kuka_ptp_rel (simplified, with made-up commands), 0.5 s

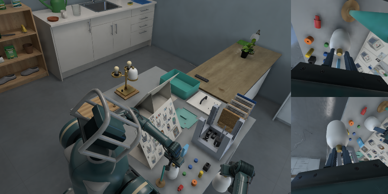R joints 117 75 -110 95 105 -71 -15, 504 -392 277, 36 25 -90, -55 83 1, 18. L joints 85 -9 -99 75 -108 81 -90, 451 -129 111, 25 1 -97, -4 100 0, 32. Torso joints 367. Base. Camera -220 -442 1193, 58 51 -63, 71 -70 8

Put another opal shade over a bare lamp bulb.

R: GRIP(0.0)
L: GRIP(0.1)
